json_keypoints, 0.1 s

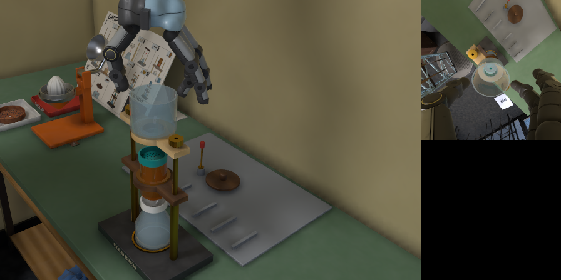R 555 0 404, 1 0 -100, 95 -32 1, 89, tips 0 -59 176, 30 95 176, 0 54 178, -30 96 175. Base. Camera 448 -808 771, 23 83 -51, 97 -23 6
{"arm": {"points": [553.9, 0.3, 524.3, 502.9, 17.9, 404.0, 606.4, -17.5, 404.6], "thumb": [0.0, -58.5, 176.1], "index": [30.3, 95.4, 175.7], "middle": [0.0, 54.3, 178.3], "ring": [-30.3, 95.7, 175.2]}, "base": [0.0, 0.0, 0.000]}

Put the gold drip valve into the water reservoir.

{"arm": {"points": [555.1, 0.0, 525.1, 500.6, 18.6, 405.0, 610.2, -18.9, 405.3], "thumb": [0.0, -64.0, 176.1], "index": [30.3, 107.9, 169.2], "middle": [0.0, 58.3, 178.3], "ring": [-30.3, 109.1, 168.3]}, "base": [0.1, 0.0, 0.000]}
